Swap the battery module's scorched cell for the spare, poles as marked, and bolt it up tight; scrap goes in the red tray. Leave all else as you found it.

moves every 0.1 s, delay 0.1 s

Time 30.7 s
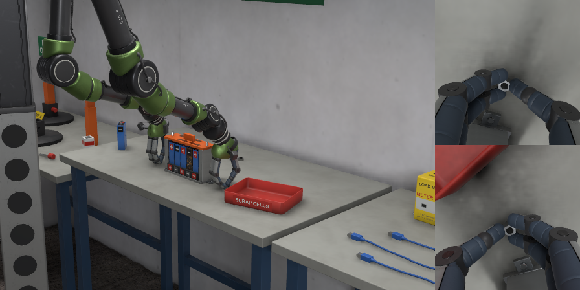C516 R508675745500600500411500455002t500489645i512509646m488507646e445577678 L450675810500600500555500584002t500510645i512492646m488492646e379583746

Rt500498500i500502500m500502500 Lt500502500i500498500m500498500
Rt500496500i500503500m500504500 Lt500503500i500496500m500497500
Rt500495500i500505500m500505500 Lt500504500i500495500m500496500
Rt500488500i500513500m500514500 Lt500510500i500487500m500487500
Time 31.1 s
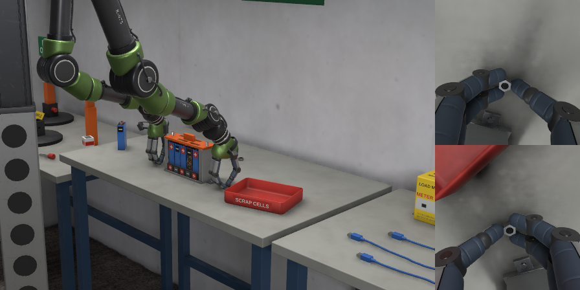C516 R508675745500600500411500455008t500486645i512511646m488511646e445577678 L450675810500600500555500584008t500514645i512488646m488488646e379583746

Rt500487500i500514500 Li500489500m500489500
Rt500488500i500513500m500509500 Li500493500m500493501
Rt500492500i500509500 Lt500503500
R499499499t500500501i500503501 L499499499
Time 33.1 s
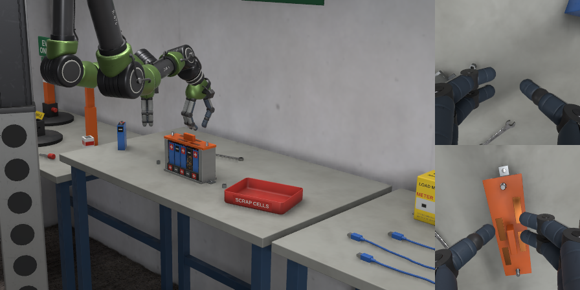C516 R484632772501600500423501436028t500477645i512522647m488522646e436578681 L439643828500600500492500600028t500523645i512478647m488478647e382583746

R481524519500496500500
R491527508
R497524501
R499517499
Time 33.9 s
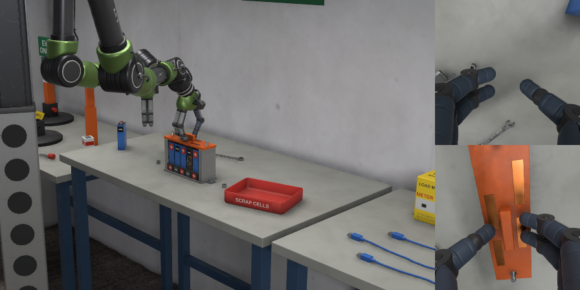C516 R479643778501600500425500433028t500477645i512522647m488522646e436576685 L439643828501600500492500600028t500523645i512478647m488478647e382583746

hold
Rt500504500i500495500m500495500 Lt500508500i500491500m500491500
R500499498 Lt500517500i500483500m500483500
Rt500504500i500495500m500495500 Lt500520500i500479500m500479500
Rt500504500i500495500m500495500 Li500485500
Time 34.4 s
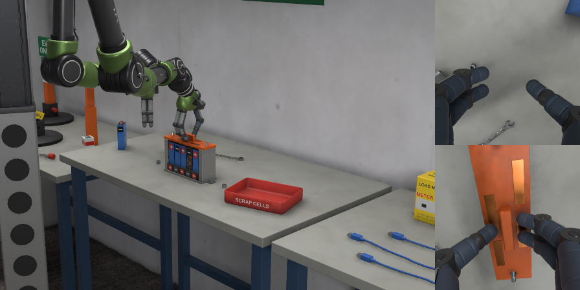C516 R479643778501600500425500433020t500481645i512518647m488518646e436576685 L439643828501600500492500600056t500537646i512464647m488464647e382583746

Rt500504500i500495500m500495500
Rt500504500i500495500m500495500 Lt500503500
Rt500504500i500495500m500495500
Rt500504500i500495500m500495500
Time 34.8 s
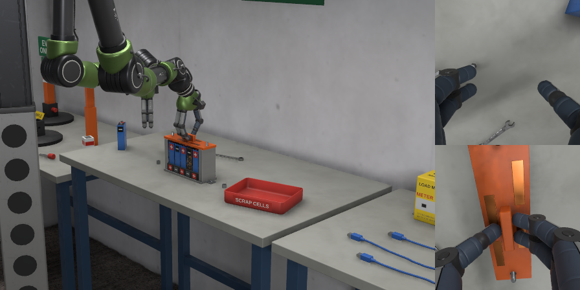C516 R479643778500600500425500433010t500485645i512512647m488513647e436576685 L439643828501600500492500600071t500545645i512456647m488456647e382583746

Rt500500501i500499500m500499500
Rt500506498i500495498m500496498
Rt500512495i500491496m500491496
Rt500516492i500488494m500488494
R500497499
R499493499t500515493i500487495m500487495
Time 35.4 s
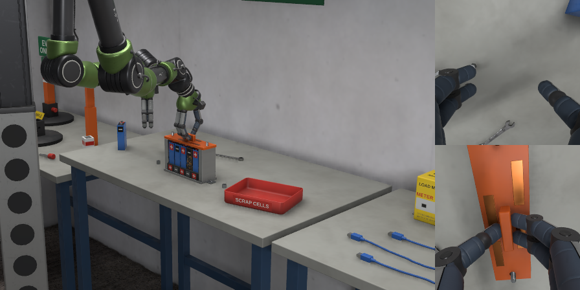C516 R479643778500600500425500433007t500487645i512511646m488511646e436576685 L439643828501600500492500600072t500545646i512456647m488456647e382583746

R499488499 L500496497500501500500
R499483499 L501493496500502500500
R501476496500501500500 L506489490500504500500
R503469491500504500500 L513487482500507500500
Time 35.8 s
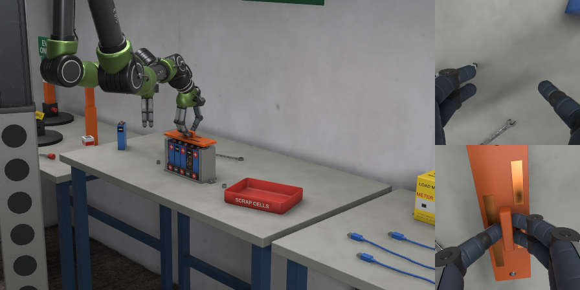C516 R479638777500600500425500434006t500488645i512511647m488511647e436577684 L440642827500600500494500600072t500545646i512456647m488456647e382583746

R508468478500509500500 L523487470500512500500
R515474462500515500500 L531488459500519500500
R521485447500518500500 L538490450500523500500
R524493439500519500500 L542492445500524500500
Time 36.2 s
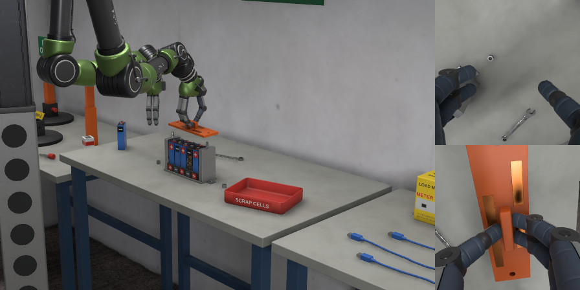C516 R484629767500600500416501445006t500488645i512511647m488511647e435579677 L450638815500600501513499599072t500545646i512456647m488456647e378582746

R526500436500518500500 L544493443500524500500
R526504435500517500500 L544495442499523500500
R526507436500516500500 L545496442499523499500
R526507436499516500500 L545497442499523499500
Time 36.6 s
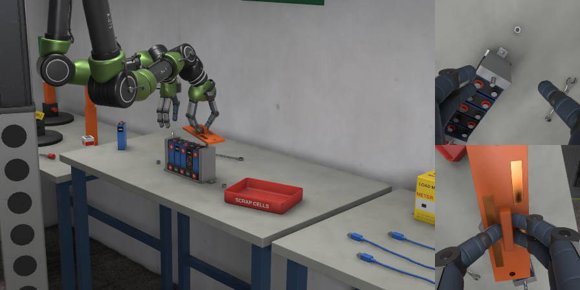C516 R493630744500600501407500464006t500488645i512511647m488511647e432582664 L465636795500600501540499592072t500545646i512456647m488456647e377583751

R526507436499516500500 L544501443499525499500
R526506436499516500500 L543507445499526500500
R525507436500516500500 L537516453499525500500
R526507436500516500500 L527525466499521500500
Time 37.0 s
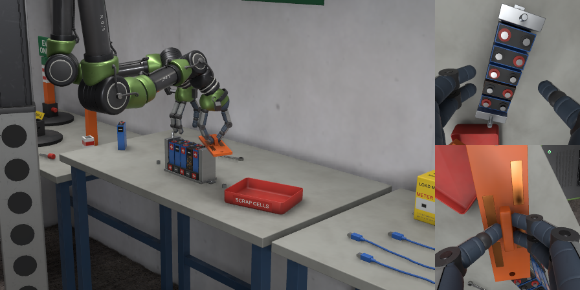C516 R502633722500600501401500483006t500488645i512511647m488511647e427584655 L480638776500600501566500575072t500545646i512456647m488456647e383583755

R526507436500516500500 L515531480499514499500
R526506436499516499500 L506533491
R525506436499516499500 L501530497
R525507436499516499500 L500523500
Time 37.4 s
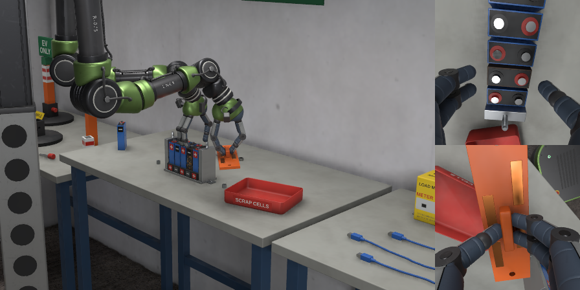C516 R511635700500600501400500502006t500488645i512511647m488511647e423584650 L484649771500600500574500567072t500545646i512456647m488456647e385584755

R525508438499517500500 L499515500
R525509441499519500500
R522511447499517500500
R518513457499513499500 L499500500
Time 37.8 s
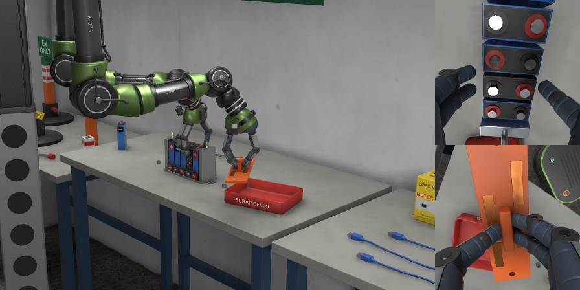C516 R519639679499600501403499523006t500488645i512511647m488511647e423584650 L484653771500600500574500567072t500545646i512456647m488456647e385584755

R512513469499508499500
R507511482499505499500
R503508491
hold
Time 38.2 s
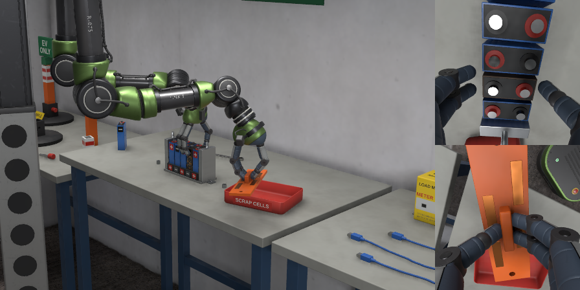C516 R523643671500600500405500531006t500488645i512511647m488511647e424584650 L484653771500600500574500567072t500545646i512456647m488456647e385584755

hold
hold
R499499500
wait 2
R498499501
hold
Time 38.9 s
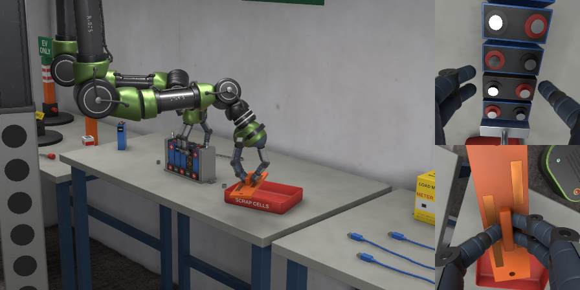C516 R523644670500600500405500531006t500488645i512511647m488511647e424584650 L484653771500600500574500567072t500545646i512456647m488456647e385584755

hold
hold
Rt500513494i500486494m500486494 Lt500496500i500504500m500504500
Lt500495500i500505500
Lt500495500i500505500m500505500
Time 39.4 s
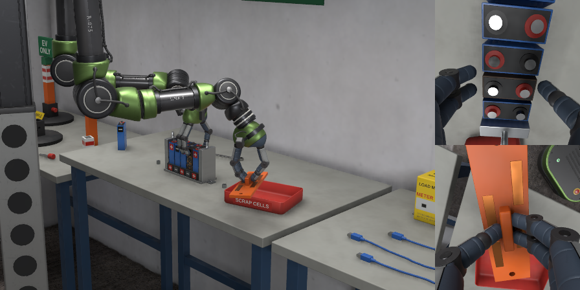C516 R523644671500600500405500531006t500487645i512511647m488511647e424584650 L484653771500600500574500567066t500542646i512459647m488459647e385584755

Lt500495500i500505500m500505500
Lt500495500i500505500m500505500
Lt500495500i500505500m500505500
Lt500499500i500505500m500505500
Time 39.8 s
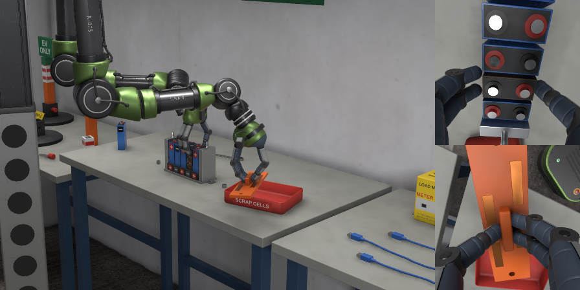C516 R523644671500600500405500531006t500487645i512511647m488511647e424584650 L484653771500600500574500567056t500537646i512464647m488464647e385584755

Lt500501500i500505500m500505500
Lt500501500i500501500m500505500
Lt500494499i500503499m500503499
Lt500484497i500509498m500508498
Lt500477494i500515496m500514496
L499498500t500477494i500517496m500516496
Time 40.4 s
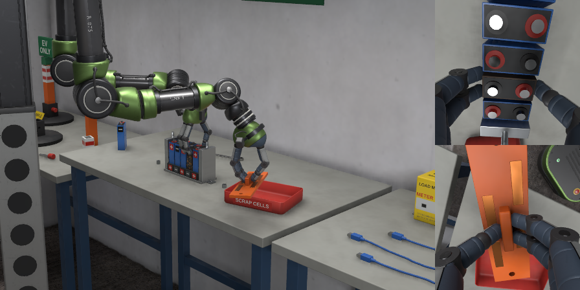C516 R523644671500600500405500531006t500487645i512511647m488511647e424584650 L484653771500600500574500567051t500535645i512467646m488467647e385584755

L499494500t500477494i500518496m500518496
L499488500
L499477500
L499466499
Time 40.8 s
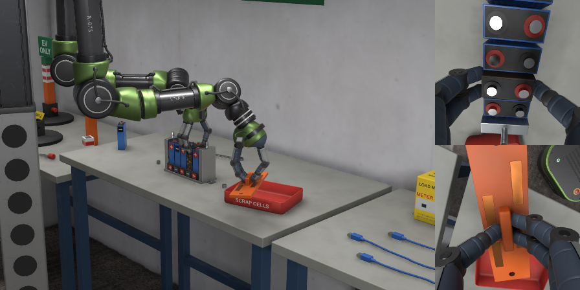C516 R523644671500600500405500531006t500487645i512511647m488511647e424584650 L484650771500600500574500567050t500534645i512467646m488467646e385584755

L499454499
L499447499
L499443500
L500443499500501500500
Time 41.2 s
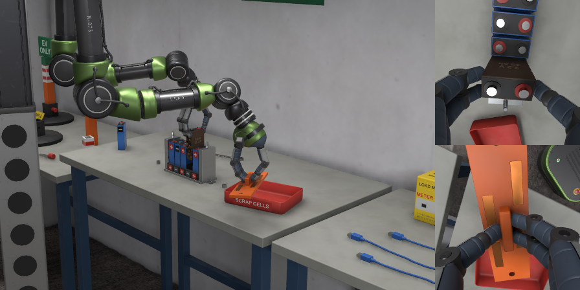C516 R523644671500600500405500531006t500487645i512511647m488511647e424584650 L484633771501600500574500567050t500534645i512467646m488467646e384584755

L506443493501505500500
L513446484500510501500
L526461469500514501500
L537478457500517501500
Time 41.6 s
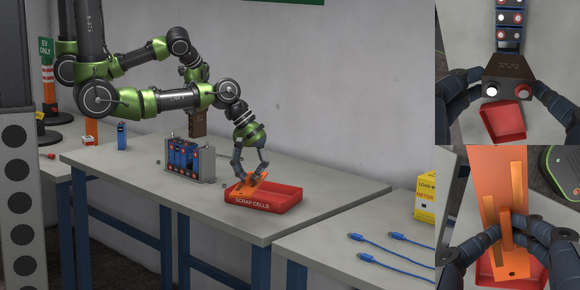C516 R523644671500600500405500531006t500487645i512511647m488511647e424584650 L488615767500600500580500560050t500534645i512467646m488467647e391584756

L544497449500517500500
L546507447500515500500
L546514447500514499500
L546516448500513499500
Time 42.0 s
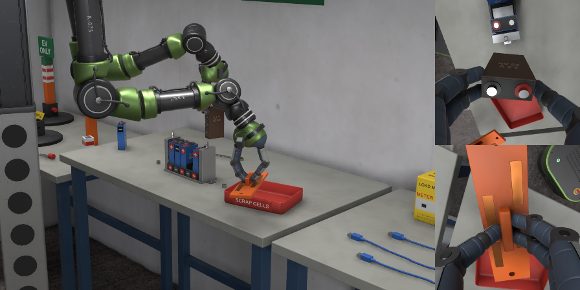C516 R523644671500600500405500531006t500487645i512511647m488511647e424584650 L504616749500600501590500543050t500534645i512467646m488467646e406583753

L545518448499513499500
L545519449499513500500
R499499500 L543525450499514500500
L541531453500515499500
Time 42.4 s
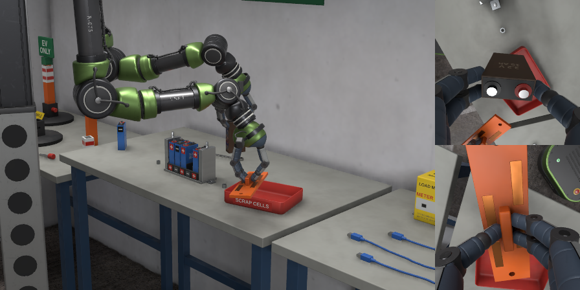C516 R523644670500600500405500531006t500487645i512511647m488511647e424584650 L520624730499600501596501528050t500534645i512467646m488467646e421579748

L535541460499515499500
L528549468499515499500
L518551479499513499500
L510548487499511499500
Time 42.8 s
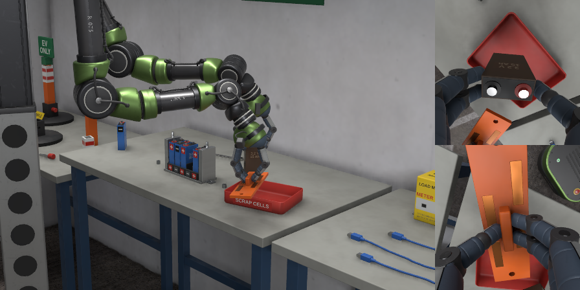C516 R523644670500600500405500531006t500487645i512511647m488511647e424584650 L531640718499600501599501510050t500534645i512467646m488467646e432573742

L504539495499507499500
L501530499499505499500
L499521501500502499500
L498515501
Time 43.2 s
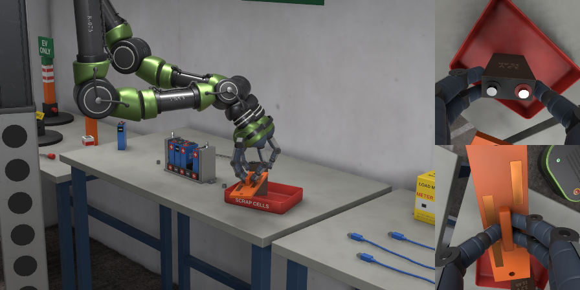C516 R523644670500600500405500531006t500487645i512511647m488511647e423584650 L533652716499600500600501503050t500534645i512467646m488467646e436571741

hold
hold
hold
L498501501t500483496i500514497m500514497
Lt500494499i500505499m500505499
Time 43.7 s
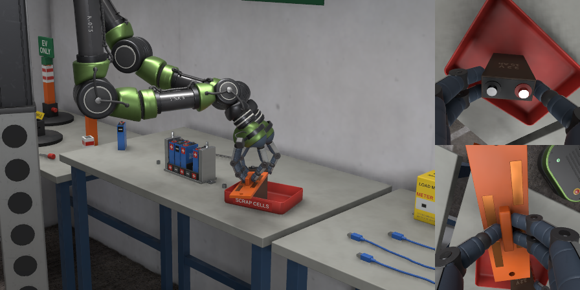C516 R523644670500600500405500531006t500487645i512511647m488511647e424584650 L533654716500600501600500503051t500535645i512467646m488467646e437571741

Lt500501500i500499500m500499500
Lt500502500i500498500m500498500
Lt500503500i500497500m500497500
Lt500504500i500496500m500496500
Lt500509500i500491500m500491500
Lt500507500
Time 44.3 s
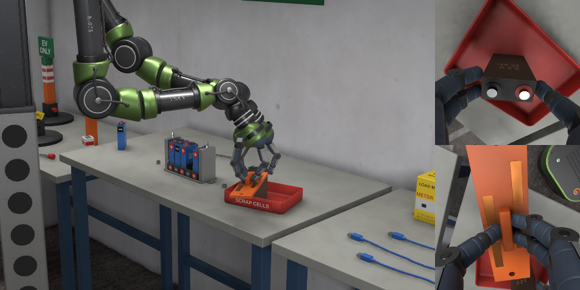C516 R523644670500600500405500531006t500487645i512511647m488511647e424584650 L532654716500600501600500503059t500539645i512463646m488463646e437571741

Li500495500
hold
L499498500t500500501
L499494500
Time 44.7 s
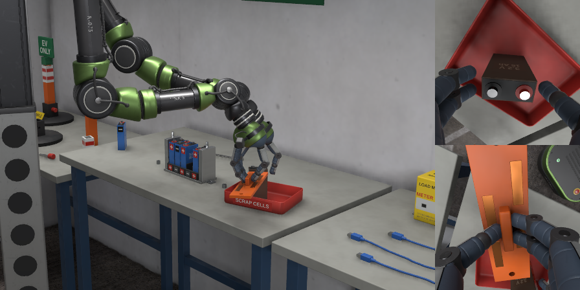C516 R523644670500600500405500531006t500487645i512511647m488511647e424584650 L532654716500600501600500503072t500545645i512457646m488456646e437571741

L499489501
L499480501
L496473503500499500500
L487471513500496500500
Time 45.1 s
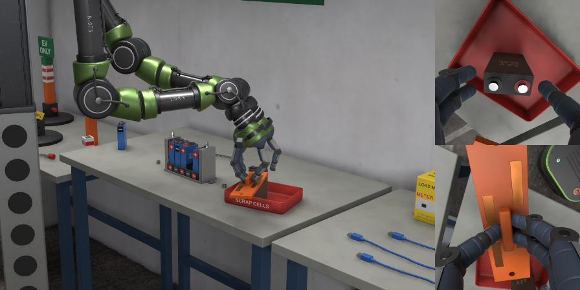C516 R523644670500600500405500531006t500487645i512511647m488511647e424584650 L532649716500600501600500504071t500545646i512457646m488456646e435572741

L476476527501492500500
L465483540502486500500
L458489548503483500500
L454494552503482501500
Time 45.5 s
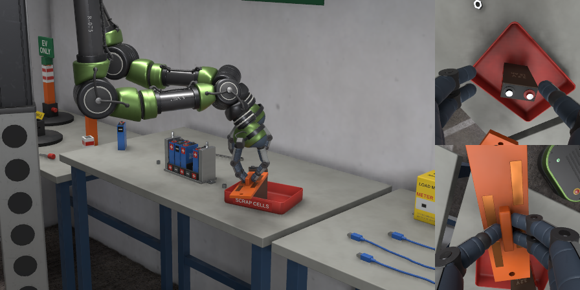C516 R523644670500600500405500531006t500487645i512511647m488511647e424584650 L523642728500600502598499517071t500545646i512457646m488456646e422578747

Rt500513495i500486493 L453497554503483501500
L453498554503484501500
L453499554503484501500
L453499554503484502500
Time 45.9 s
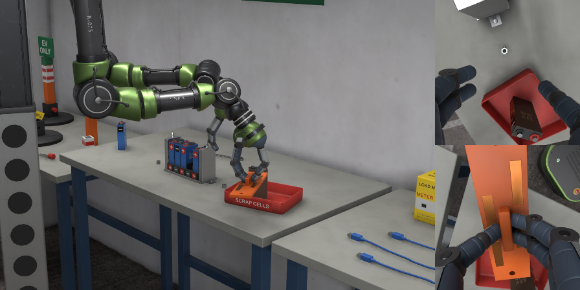C516 R523644670500600500405500531006t500487645i512510646m488510646e424584650 L507641747499600505593499537071t500545646i512457646m488456646e406583753

L453499553503484502500
L453499553503484502500
L452499553503484502500
L453498553503485502500
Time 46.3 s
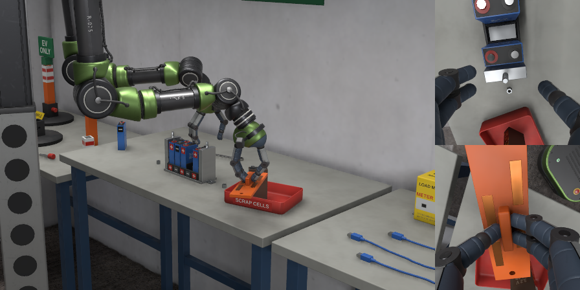C516 R523644671500600500405500531006t500487645i512510646m488510646e424584650 L491641766495600507584500554071t500545646i512457646m488456646e392584756

L453498554503485502500
L453499553503485502500
L453499553502484502500
L453499553502484502500
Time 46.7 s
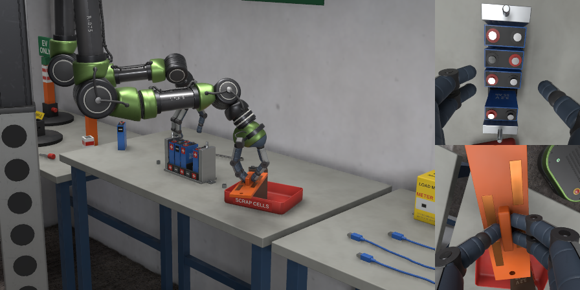C516 R523644671500600500405500531006t500487645i512510646m488510646e424584650 L475640785492599508573500569071t500545646i512457646m488456646e381583754

L454498553502484502500
L453499553503485502500
L454499554503485502500
L454499554503485502500
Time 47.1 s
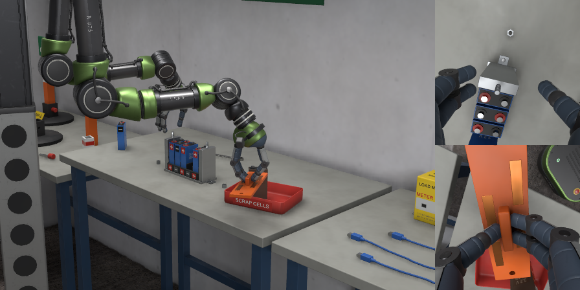C516 R523644671500600500405500531006t500487645i512510646m488510646e424584650 L459640804488599508559500581071t500545646i512457646m488456646e376582749

L454498554502484503500
L453498553502484503500
L453499554502484503500
L453499554502485503500
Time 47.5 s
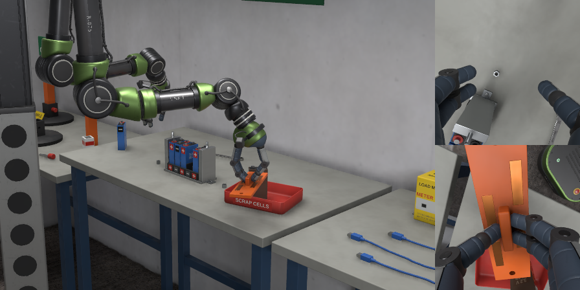C516 R523644671500600500405500531006t500487645i512510646m488510646e424584650 L443640822484599507542500591071t500545646i512457646m488456646e379583745

L454499555502485503500
L454498555502485503500
L454499555502484503500
L455500553501483503500
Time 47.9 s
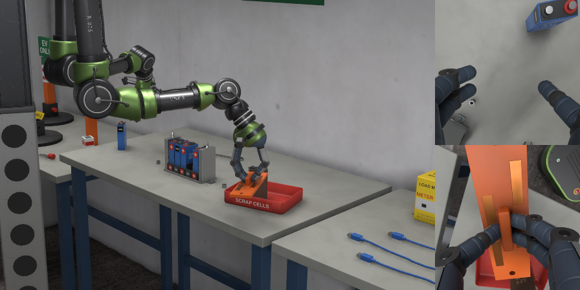C516 R523644671500600500405500531006t500487645i512510646m488510646e424584650 L427640841480598505524500597071t500545646i512457646m488456646e387583749

L458502550501482503500
L464505543501485503500
L471508535501489503500
L481510523501494502500
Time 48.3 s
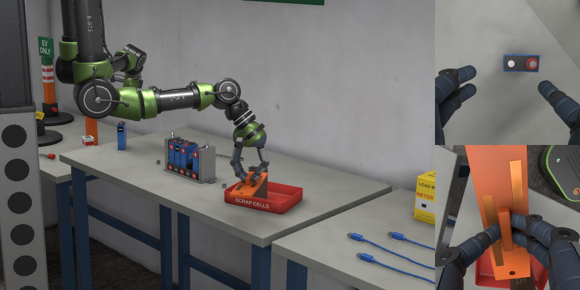C516 R523644671500600500405500531006t500487645i512510646m488510646e424584650 L414641857477597501506500600071t500545646i512457646m488456646e392584759

L489509513501496501500
L495506505
hold
hold
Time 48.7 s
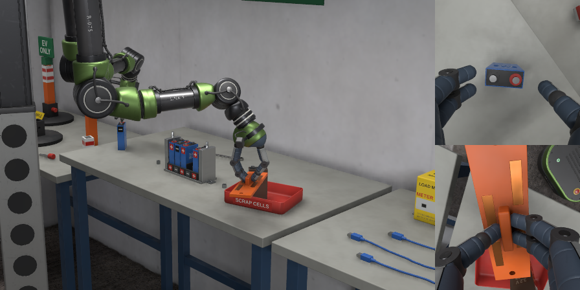C516 R523644671500600500405500531006t500487645i512510646m488510646e424584650 L411644860476597501502500600071t500545646i512457646m488456646e393584762

hold
L499502498
L499506498
L499513497
L499519497500499500500
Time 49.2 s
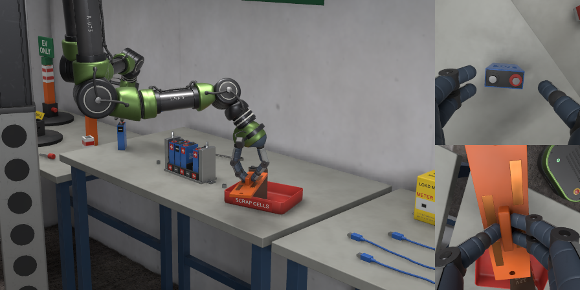C516 R523644671500600500405500531006t500487645i512510646m488510646e424584650 L411645860476597501502500600071t500545646i512457646m488456646e393584762

L499523497
L499523498
L500519499
L499513499
